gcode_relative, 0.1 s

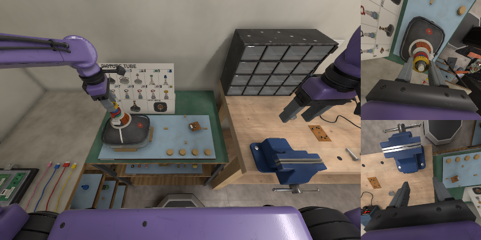R 351 -348 1098, 0 0 -100, -3 100 0, 60. L 489 278 1007, 0 0 -100, -97 -24 0, 40. Base. Camera 123 -1 1402, 58 -1 -81, -1 -100 0

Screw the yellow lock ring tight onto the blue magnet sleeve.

T2 G91 G1 X0.0 Y0.1 Z-2.1 A0.0 B0.0 C0.0 S30.2
